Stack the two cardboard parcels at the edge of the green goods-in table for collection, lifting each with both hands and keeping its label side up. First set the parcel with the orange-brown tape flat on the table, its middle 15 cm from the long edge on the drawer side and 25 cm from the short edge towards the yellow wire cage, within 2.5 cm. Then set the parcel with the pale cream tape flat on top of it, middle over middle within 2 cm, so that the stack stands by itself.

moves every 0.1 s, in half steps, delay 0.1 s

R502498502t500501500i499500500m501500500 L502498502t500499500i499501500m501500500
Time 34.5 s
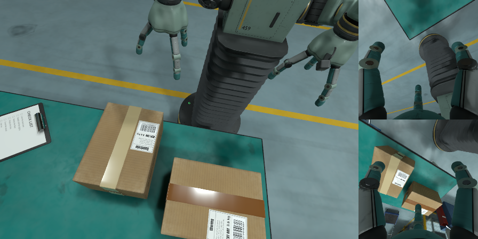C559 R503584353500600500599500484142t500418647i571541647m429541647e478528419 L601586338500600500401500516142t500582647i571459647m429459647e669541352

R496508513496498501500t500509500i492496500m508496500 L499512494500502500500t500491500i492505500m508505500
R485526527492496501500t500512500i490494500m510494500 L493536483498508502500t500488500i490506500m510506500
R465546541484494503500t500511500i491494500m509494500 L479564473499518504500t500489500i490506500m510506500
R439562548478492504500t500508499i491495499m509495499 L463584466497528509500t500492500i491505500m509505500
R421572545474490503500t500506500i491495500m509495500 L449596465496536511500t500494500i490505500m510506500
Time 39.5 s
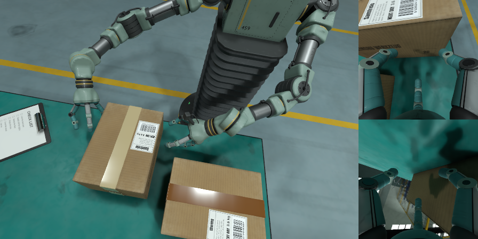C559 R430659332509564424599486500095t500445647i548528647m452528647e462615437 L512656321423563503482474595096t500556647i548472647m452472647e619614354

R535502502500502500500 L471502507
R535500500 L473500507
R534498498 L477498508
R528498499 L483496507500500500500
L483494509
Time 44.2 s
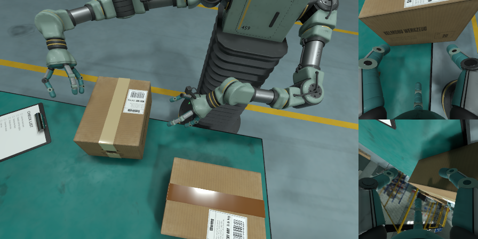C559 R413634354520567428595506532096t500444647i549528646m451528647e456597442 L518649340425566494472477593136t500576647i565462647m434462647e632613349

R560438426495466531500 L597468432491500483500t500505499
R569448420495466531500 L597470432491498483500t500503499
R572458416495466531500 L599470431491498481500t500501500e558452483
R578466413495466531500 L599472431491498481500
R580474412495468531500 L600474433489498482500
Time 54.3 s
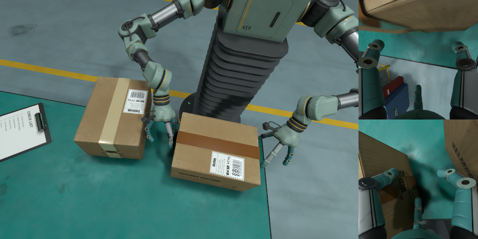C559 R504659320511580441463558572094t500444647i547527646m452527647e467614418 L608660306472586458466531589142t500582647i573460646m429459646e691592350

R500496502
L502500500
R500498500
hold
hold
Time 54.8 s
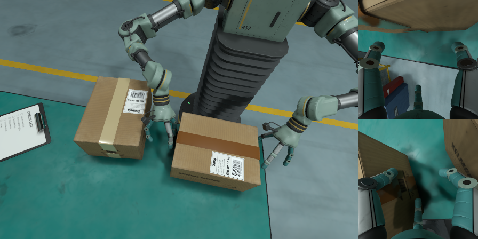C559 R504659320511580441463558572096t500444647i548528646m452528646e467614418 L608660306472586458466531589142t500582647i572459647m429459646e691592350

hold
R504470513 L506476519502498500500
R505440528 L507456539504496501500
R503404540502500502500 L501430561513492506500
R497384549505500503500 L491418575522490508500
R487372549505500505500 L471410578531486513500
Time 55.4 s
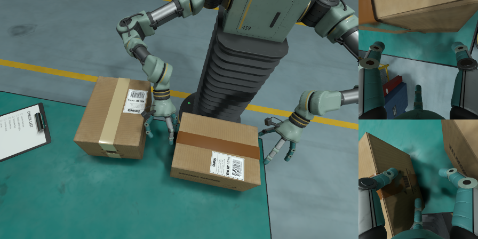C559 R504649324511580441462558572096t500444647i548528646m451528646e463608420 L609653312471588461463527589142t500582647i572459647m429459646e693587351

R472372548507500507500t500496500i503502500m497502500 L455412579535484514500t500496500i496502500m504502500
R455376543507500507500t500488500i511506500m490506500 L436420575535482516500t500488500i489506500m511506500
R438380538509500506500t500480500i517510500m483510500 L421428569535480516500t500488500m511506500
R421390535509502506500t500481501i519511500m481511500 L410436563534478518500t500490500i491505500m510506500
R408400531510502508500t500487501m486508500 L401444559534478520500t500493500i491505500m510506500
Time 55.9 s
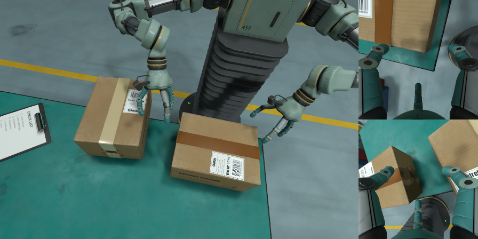C559 R495623333507584446460552575125t500429647i561535647m439535647e458592425 L597636328465591479450501587125t500571647i561465647m440465647e685580347

R395416527510500508500t500494500i507504500 L396452555531478523500t500495500i490505500m510506500
R386430523510500508500t500495499 L391460550529478523500t500495500i491505500m508505500
R375446518510500508500 L388466547527478524500t500494500i497502500m504502500
R371460515510500508500t500499499 L385472541525478524500t500493500i497502500m502501500
R366474514510502510500 L383478539523478524500t500502500i497502500m504502500
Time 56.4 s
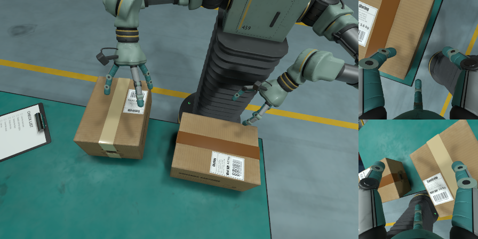C559 R471608338502588452458544579142t500417647i571541647m429541647e456584430 L573627339453588492439474575103t500561647i551471647m450471647e669584343

R366488512510502510500t500501500 L380482536521478527500t500494500i485508499m515508499
R366500510508502511500 L380488534519480527500t500497500i499501500m501500500
R366512510508500509500 L379494530517480529500t500494500i496502500m503502500e407560503
R368524510508500509500 L379502528516480530500t500499499i506496500m493496500e406566509
R370536511508500509500 L379508526514480530500e409576516
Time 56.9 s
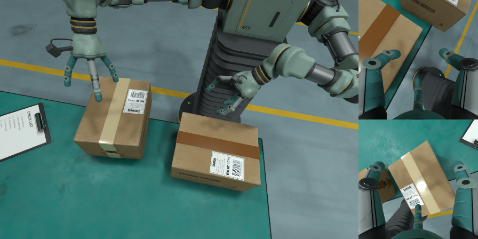C559 R445607340497590457456537582142t500418646i571541647m429541647e456581430 L550625345440580497435454561090t500556647i545474647m456474647e654591342

R376548512508500509500 L378512524512482530500
R383560515508502509500 L378518522512482532500i502499500
R393576515 L380526520510484533500
R404590517503502506500 L381532517510484533500m499500500
R424606520 L385540515508486533500
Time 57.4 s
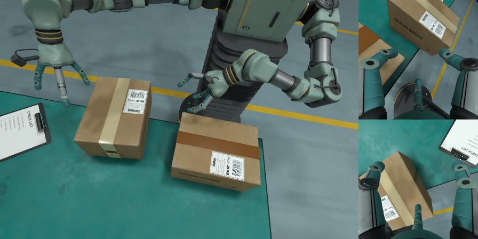C559 R416620343492592463454530584142t500418646i571541647m429541647e459583422 L520629350423564494441433545096t500556646i548472647m452472646e631610349

R445616522 L390548512506488531500
R469618522500500502500 L402554510503490530500
R489612520 L414556505503490526500
R507598517 L429556503502492522500
R517584513 L443550500501494518500
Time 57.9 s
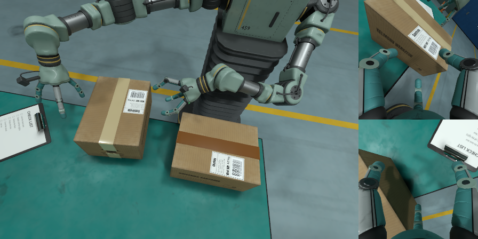C559 R406643346492593463454529584142t500418647i571541647m429541647e460590420 L499638352413548491452421538096t500556646i548472647m452472646e619624359

R518566511 L459542499501496514500
R518550509 L471534499500496510500
R513528506 L484522501499498506500
R511512504
hold
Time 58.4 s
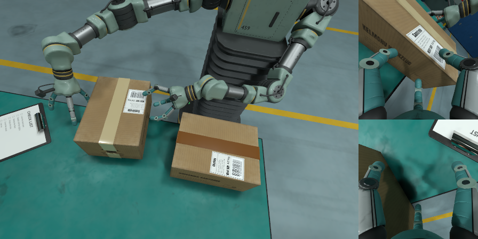C559 R409658348491593463454529584142t500418647i571541647m429541647e459598424 L489647351409540488459416536096t500556646i548472647m452472646e612632368

hold
hold
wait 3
R507496503 L503494504
hold
hold
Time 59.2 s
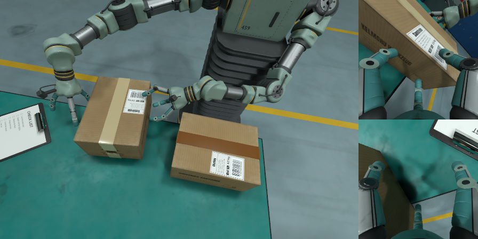C559 R409658348491593463454529584142t500418647i571541647m429541647e459598425 L489647351409539488459416536096t500556646i548472647m452472646e612632368

hold
L502496502
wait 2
R517494503 L496496503
R531494505 L489494504500502502500
R540494507500502500500 L485494505
R542494507 L482496503500502500500
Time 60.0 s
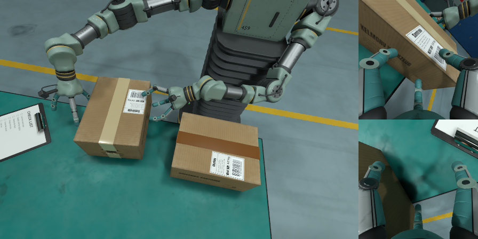C559 R412658348491593463454529584142t500418647i571541647m429541647e458598428 L487647351409539489460416536096t500556646i548472647m452472646e611631369

R541494505 L478496504
R541494503 L472496503
R535496500 L474496505
R530498499 L479496506
R530500497t500497499e504514499 L483496507
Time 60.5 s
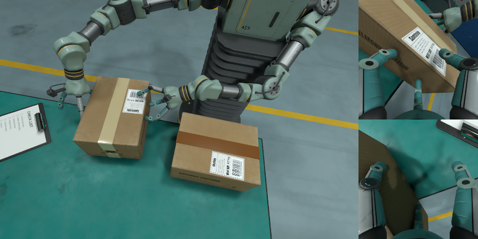C559 R417657349489593464457529586142t500421648i571541647m433544648e457597433 L484647351409540489458416536099t500556646i548469646m449470646e607629370

Rt500496499m495498499e504514497 Li501504501m503503502
R530500495t500495498m493495498 Li500505501m504504502
R528498495t500494498m491494498 L489494508i500506501m505505502
R528496495t500494497m490493497 L487492508i500507501
R526494495m488493497 L487490508i500508502m506506502
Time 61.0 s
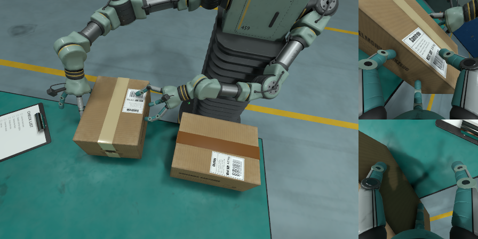C559 R417657349490593464458529586142t500420648i571541647m436545648e457598433 L483647351410542489457417536101t500556646i548468646m448469646e606628369

R526490495t500494497m487493497 L487484508m507507502
R528482495t500493497m487496496 L487476508i500509502m507508502
R528470495t500493497m487495496 L487464508i500511501m507509502
R526460495m487495496 L486452511i499511501m508512502
R524452496t500492496m486495495 L486440511i500515501m509513502
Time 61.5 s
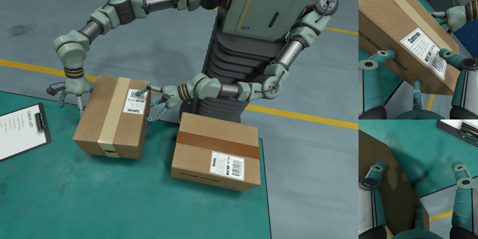C559 R418655349490593464457529586142t500420647i571541647m434543648e457597433 L483646351410543488456417535103t500556646i548465646m449465646e606628369

R526450497m485494495 L486438513i500516501m510514501
R526462495t500491496m484494495 L486450513i500517501m511515501
R526478495m483494494 L486464513i500518500m511517500
Rm483495494 Li499517500m512517500
Rt500491496m483495494 Li498518500m511518500
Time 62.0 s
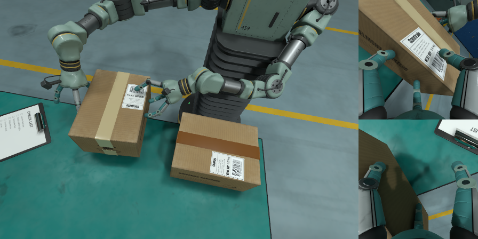C559 R417647349489593464456528585142t500419647i571541647m432541648e456594434 L484638351411543488456417535102t500556646i549467646m450466646e606624366

Li498519500m511519500
Rm483496493 Li498519500m511520500
R528482495m483496493 L484470513i498519500
R530458495m483496493 L486446511i497518500m512519499e485472495
R535426492m482496493 L492416510i497518500e490450479
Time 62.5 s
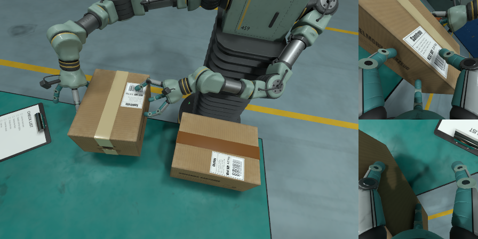C559 R417645349489593464456528585142t500419647i571541647m431540647e456593434 L484636351411543488456417535098t500556646i550472646m450471646e606622365

R543398488m482497492 L499388506
R556382484t500491496m482497492 L513372502m513517500
R573374479m482497492 L530366495
R594382471 L548372485i495514500m513515500
R614394465500498498500m481498492 L567386478497504509500i495513501m513514501
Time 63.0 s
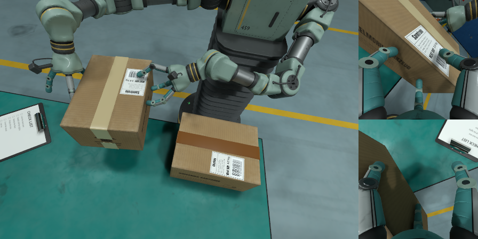C559 R422626347489593464456528585142t500418646i571541647m431540647e456587433 L489616349410543489456417535097t500556646i551475646m450475646e610611358

R631412460 L584408469497506509500i495512501m513513501
R645432458500500498500m481498492 L597428464i494512501
R653452456t500492497 L605450461497506509500i494511500m513512500
R657470455500500498500t500493497 L611466460498508511500i493511500m513512500
R659480457500502498500m481498491 L610478458497508509500i493510500
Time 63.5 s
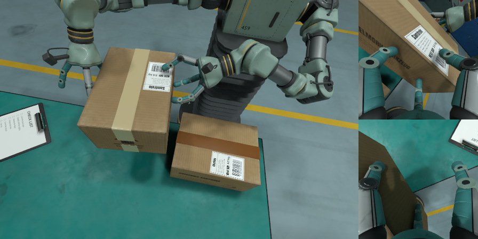C559 R444612339488592464458528586142t500418647i571541647m429541647e457583427 L512601340410543490457417536097t500556646i551474647m451474647e628602347

R659488457 L612486455497508509500i492510500m513512500
R659490457499502496500 L612490455497508509500
R657492459499502496500t500493496 L612492457497508509500i491510500
R657492459500502498500 L612492457497508509500
R658494461500502498500t500492496m481497491 L613492459497508509500i490511500m513513500
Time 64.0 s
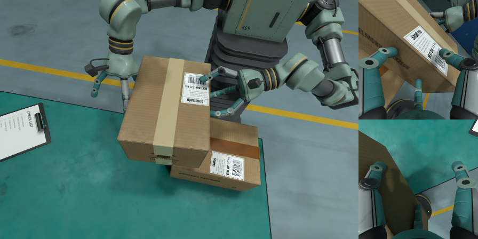C559 R471611330487592464461529587142t500420647i571541647m429541647e461583416 L539600329410543494458417537098t500556646i551472647m451472647e654602344

R653496460500502498500e547484410 L609496460497508509500i490511500e556516508
R647498461500502498500e549478414 L603498463497508509500m514513500e575524519
R638500465500502498500e552476417 L594504467
R628504467t500492496e551480424 L584508471499506508500i490512500m514514500
R615508471500500498500e552488430 L571514477i489512500
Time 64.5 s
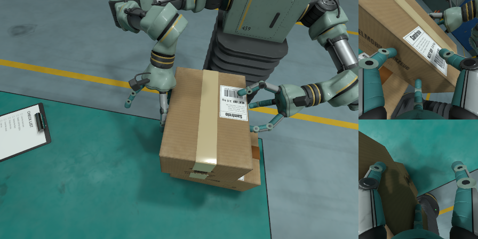C559 R499613321486592464463529588142t500420647i571541647m430541647e470580399 L566602318409542497460417539098t500556646i550471647m451471647e678604348

R603514475t500492497e551492434 L558516481499504508500m515514500
R588520480t500492497e547498443 L545524488
R574522483e540498452 L531526492i489513500
R559522489t500493497m480497491 L516526497i489513500
R546524494 L501528504i488513499
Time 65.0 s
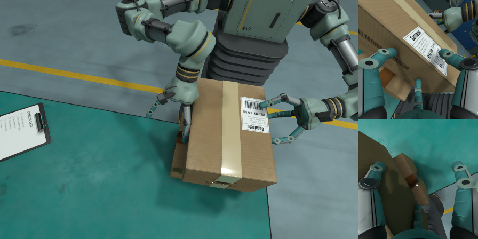C559 R513618317486592464464529589142t500420647i571541647m430541647e476580390 L580607313409542498460417539098t500556646i550471647m450471647e688607352

R530516499 L493518507i488514499m516515499
R514506501t500494497 L495510507
R501504506 L501502508
R485502507t500495498 L511498504i488512500
R473500509t500497499 L522496500
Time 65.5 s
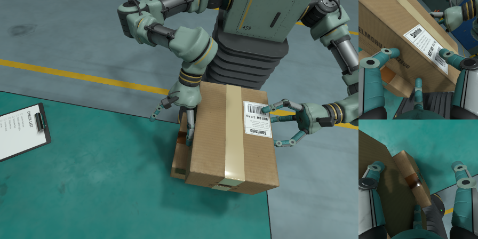C559 R514620317488592464463529588142t500417645i571541647m425539646e476581390 L582610313409541498461417540089t500556646i545478646m455476647e689609354

R461498509m486499493 L536496498i496504500m508509499
R463496511t500503502m492499496 L536496498i503496501m503504500
R475496507m507500504 Li509490501m492492501
Rt500503502m515501507 Li509489501m488488501
Rm515502507 L504498501m488489500
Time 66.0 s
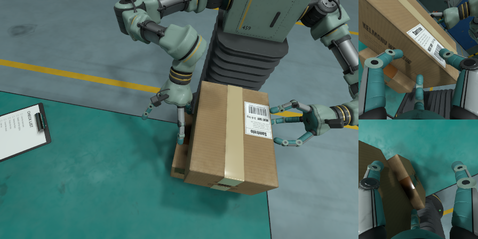C559 R507621318487592464463529588142t500417646i571541647m417537642e473581394 L588610312408539498463416540086t500556646i545476647m459479647e693610356

Rt500501500m512503504 Li504496499
hold
hold
Lm499499500
R499496504m500501500
L501498504
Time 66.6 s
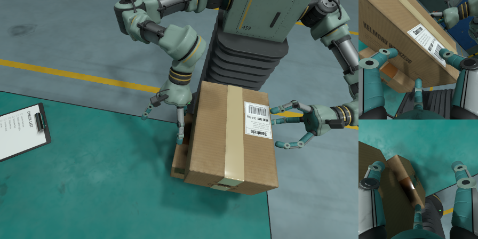C559 R507621318487592464463529588142t500418647i571541647m429540646e473581394 L588610312408539498463416540096t500556646i549472646m452472646e693610356

R498498502
hold
R500498502
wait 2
R473476507 L533484500t500508500i507496500m493496500
R445456512 L562468497t500516501i514492500m486491500
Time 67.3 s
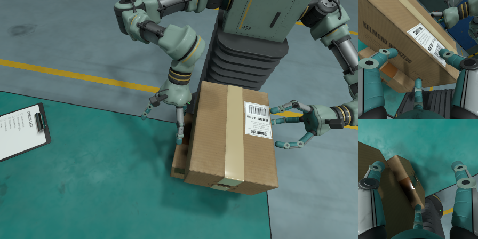C559 R506620318487592464463529588142t500418647i571541647m429541646e473581395 L589610312408539498463416540099t500557646i550472647m451472647e694610356

R435438514 L577454496t500523500i520488500m480488500
R450436513 L565450502t500519500i515491500m485491500
R473454509 L539464503t500508501i510494500m490494500
L519478503t500504500m496498500
Lt500503500
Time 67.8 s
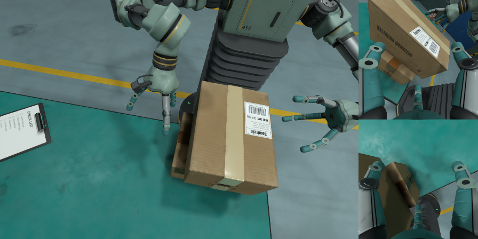C559 R496610320487592464463529588142t500418647i571541647m429541646e470576400 L600602312408539498464416540142t500581647i571459647m429459647e701605359

Lt500502499
hold
R501496504 Lt500499500
L503498504t500499500
hold
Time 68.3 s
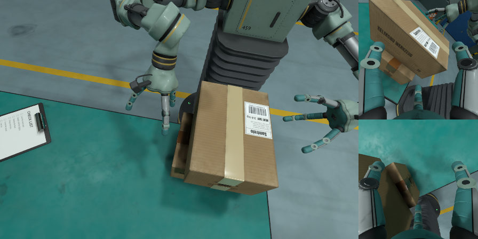C559 R496610320487592464463529588142t500418647i571541647m429541646e470576400 L600602312408539498463416540142t500583646i571459647m429459647e701605359

hold
L500498502
hold
hold
hold
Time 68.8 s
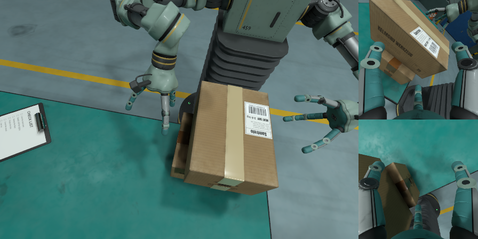C559 R496610320487592464463529588142t500418647i571541647m429541646e469575400 L601602312408539498463416540142t500582647i571459647m429459647e701605359

hold
hold
hold
hold
hold
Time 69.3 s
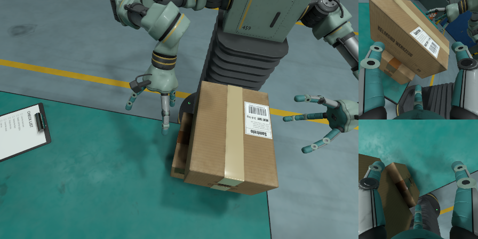C559 R496610320487592464463529588142t500418647i571541647m429541646e469575400 L601602312408539498463416540142t500582647i571459647m429459647e701605359

done
